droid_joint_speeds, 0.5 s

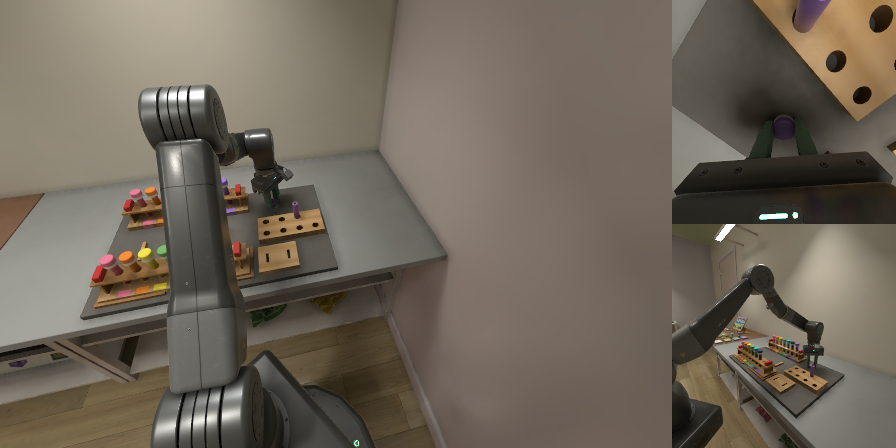R joints 37 58 59 0 64 -53, 529 -438 33, 0 0 -100, -28 96 0, 28. Torso joints 431. Base. Camera -113 -62 654, 48 -51 -71, -73 -68 0

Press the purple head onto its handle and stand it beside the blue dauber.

[0.05, -0.22, 0.07, 0.00, 0.14, -0.07, 0.84, 0.000, 0.000, 0.000, 0.000]
